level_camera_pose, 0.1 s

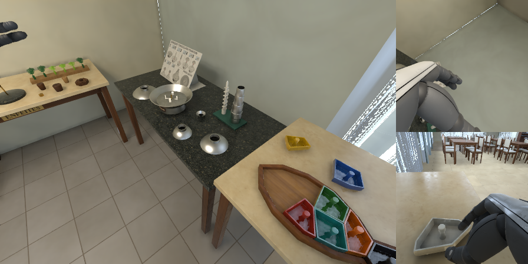R 569 508 -57, 60 79 9, 14 1 -99, 22, tips 15 21 124, 15 73 126, 6 44 74. L -327 80 314, 92 -17 36, 35 -9 -93, 96, tips 15 12 123, 21 -106 124, 4 -106 125. Base. Camera 609, 0 69 73, 100 0 0
R642627236560579509514501401022t500500500i500500500m500500500 L418520328592483536535491407096t500500500i500500500m500500500 B500500500

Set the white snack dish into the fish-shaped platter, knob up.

R648629229561580500500500400021
